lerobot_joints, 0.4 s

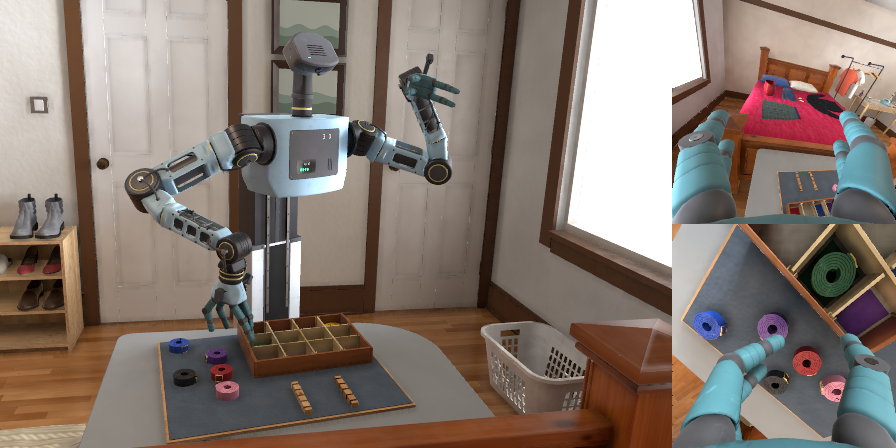R joints -48 57 14 123 50 -81 1, 230 -394 110, -13 -4 -99, 93 34 -14, 58, tips 18 -7 130, 19 67 131, -19 92 115, -19 -28 131. L joints 58 41 4 140 -108 88 -49, 407 157 711, 79 -59 -13, -56 -80 21, 112, tips 19 66 131, 19 -66 131, -19 -66 131, -19 66 131. Torso joints 761. Base. Camera 1416 -1171 739, -69 68 -24, 69 72 4
{"right_j1.pos": -47.7, "right_j2.pos": 57.5, "right_j3.pos": 14.0, "right_j4.pos": 123.4, "right_j5.pos": 50.3, "right_j6.pos": -81.3, "right_j7.pos": 1.3, "right_grip.pos": 52, "right_thumb_x.pos": 18.5, "right_thumb_y.pos": -7.0, "right_thumb_z.pos": 130.2, "right_index_x.pos": 18.6, "right_index_y.pos": 66.8, "right_index_z.pos": 130.8, "right_middle_x.pos": -18.6, "right_middle_y.pos": 91.9, "right_middle_z.pos": 115.0, "right_ring_x.pos": -18.6, "right_ring_y.pos": -27.9, "right_ring_z.pos": 131.0, "left_j1.pos": 57.9, "left_j2.pos": 40.5, "left_j3.pos": 4.0, "left_j4.pos": 139.8, "left_j5.pos": -107.8, "left_j6.pos": 88.4, "left_j7.pos": -49.2, "left_grip.pos": 100, "left_thumb_x.pos": 18.6, "left_thumb_y.pos": 66.1, "left_thumb_z.pos": 131.0, "left_index_x.pos": 18.6, "left_index_y.pos": -66.1, "left_index_z.pos": 131.0, "left_middle_x.pos": -18.6, "left_middle_y.pos": -66.1, "left_middle_z.pos": 131.0, "left_ring_x.pos": -18.6, "left_ring_y.pos": 66.1, "left_ring_z.pos": 131.0, "t1.pos": 760.9, "forward.pos": 0.0, "left.pos": 0.0, "turn_left.pos": 0.0}

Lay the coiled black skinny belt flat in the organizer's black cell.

{"right_j1.pos": -51.9, "right_j2.pos": 47.1, "right_j3.pos": 31.9, "right_j4.pos": 108.3, "right_j5.pos": 55.9, "right_j6.pos": -75.5, "right_j7.pos": -27.3, "right_grip.pos": 52, "right_thumb_x.pos": 18.5, "right_thumb_y.pos": -7.0, "right_thumb_z.pos": 130.1, "right_index_x.pos": 18.6, "right_index_y.pos": 67.1, "right_index_z.pos": 130.9, "right_middle_x.pos": -18.6, "right_middle_y.pos": 91.7, "right_middle_z.pos": 115.6, "right_ring_x.pos": -18.6, "right_ring_y.pos": -28.3, "right_ring_z.pos": 130.9, "left_j1.pos": 57.8, "left_j2.pos": 40.5, "left_j3.pos": 3.9, "left_j4.pos": 139.8, "left_j5.pos": -107.9, "left_j6.pos": 88.3, "left_j7.pos": -49.3, "left_grip.pos": 100, "left_thumb_x.pos": 18.6, "left_thumb_y.pos": 66.1, "left_thumb_z.pos": 131.0, "left_index_x.pos": 18.6, "left_index_y.pos": -66.2, "left_index_z.pos": 131.0, "left_middle_x.pos": -18.6, "left_middle_y.pos": -66.2, "left_middle_z.pos": 131.0, "left_ring_x.pos": -18.6, "left_ring_y.pos": 66.2, "left_ring_z.pos": 131.0, "t1.pos": 761.4, "forward.pos": -0.1, "left.pos": 0.0, "turn_left.pos": 0.0}
